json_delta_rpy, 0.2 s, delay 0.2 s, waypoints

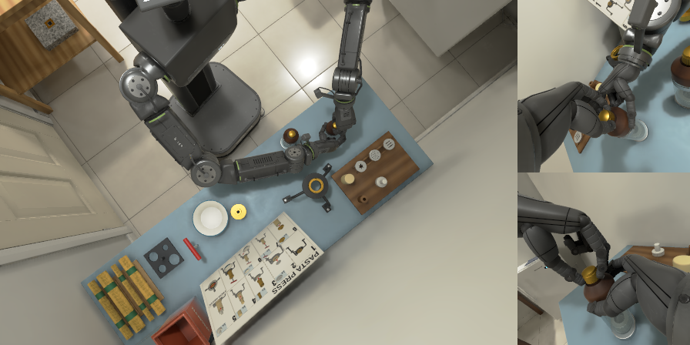R 560 140 125, -32 85 -42, 94 35 0, 46, tips 14 10 105, 21 68 105, 6 69 105, -8 37 47, -19 35 42. L 557 139 165, -2 2 -100, -82 57 3, 16, tips 14 -25 104, 20 -53 105, 5 -54 105, -8 -33 51, -18 -34 46. Base. Camera 525 -231 1255, -5 7 -100, 75 66 0

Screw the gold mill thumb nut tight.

{"right": {"position": {"x": -0.1, "y": -0.5, "z": -2.0}, "rotation": {"roll": -0.2, "pitch": 0.0, "yaw": -0.1}, "grip": 0.39, "thumb": {"thumb_x": -1.4, "thumb_y": 22.0, "thumb_z": -4.0}, "index": {"index_x": -2.0, "index_y": -9.8, "index_z": -1.5}, "middle": {"middle_x": 0.0, "middle_y": -9.8, "middle_z": -1.5}, "ring": {"ring_x": -0.1, "ring_y": 0.1, "ring_z": -0.1}, "little": {"little_x": 0.2, "little_y": 0.0, "little_z": -0.1}}, "left": {"position": {"x": 1.9, "y": 0.2, "z": 0.5}, "rotation": {"roll": -1.0, "pitch": -0.7, "yaw": -50.8}, "grip": 0.01, "thumb": {"thumb_x": 0.2, "thumb_y": -18.0, "thumb_z": -6.0}, "index": {"index_x": -0.7, "index_y": 7.0, "index_z": -1.9}, "middle": {"middle_x": 0.1, "middle_y": 11.0, "middle_z": -4.5}, "ring": {"ring_x": 0.0, "ring_y": 0.0, "ring_z": -2.0}, "little": {"little_x": 0.2, "little_y": 0.0, "little_z": -0.9}}, "base": {"forward": -0.3, "left": 0.4, "turn_left": 0.0}}
